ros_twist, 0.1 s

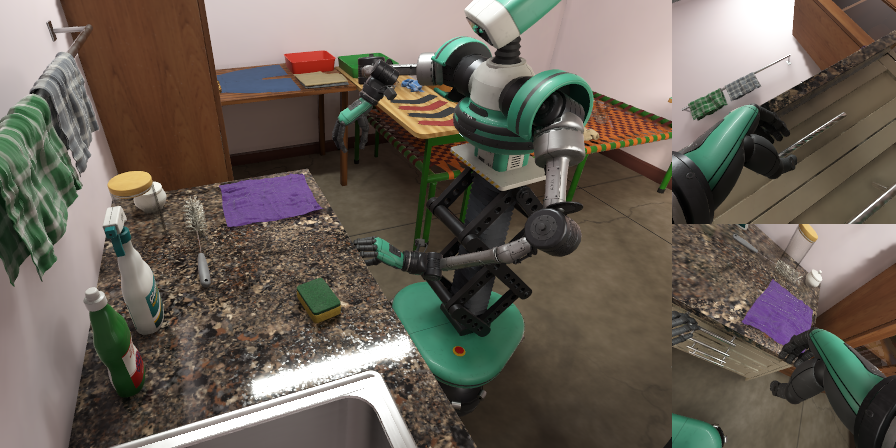R 433 -100 287, -5 3 -100, 100 -8 -5, 38, tips 15 20 124, 21 73 125, 4 74 126, -13 73 122, -27 76 109. L 505 115 48, 81 -37 -46, -42 19 -89, 32, tips 15 -23 124, 21 -70 125, 4 -71 126, -13 -71 121, -28 -73 109. Base. Camera 850 1004 826, -26 -78 -57, -95 32 -1

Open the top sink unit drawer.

right_twist: {linear: {x: 0.000, y: 0.000, z: 0.000}, angular: {x: 0.00, y: 0.00, z: 0.00}}
right_gripper: {position: 0.038}
right_thumb: {thumb_x: 0.000, thumb_y: 0.000, thumb_z: 0.000}
right_index: {index_x: 0.000, index_y: 0.000, index_z: 0.000}
right_middle: {middle_x: 0.000, middle_y: 0.000, middle_z: 0.000}
right_ring: {ring_x: 0.000, ring_y: 0.000, ring_z: 0.000}
right_little: {little_x: 0.000, little_y: 0.000, little_z: 0.000}
left_twist: {linear: {x: 0.024, y: -0.004, z: -0.012}, angular: {x: 0.00, y: 0.00, z: 0.00}}
left_gripper: {position: 0.032}
left_thumb: {thumb_x: 0.000, thumb_y: 0.000, thumb_z: 0.000}
left_index: {index_x: 0.000, index_y: 0.000, index_z: 0.000}
left_middle: {middle_x: 0.000, middle_y: 0.000, middle_z: 0.000}
left_ring: {ring_x: 0.000, ring_y: 0.000, ring_z: 0.000}
left_little: {little_x: 0.000, little_y: 0.000, little_z: 0.000}
cmd_vel: {linear: {x: 0.000, y: 0.000}, angular: {z: 0.00}}
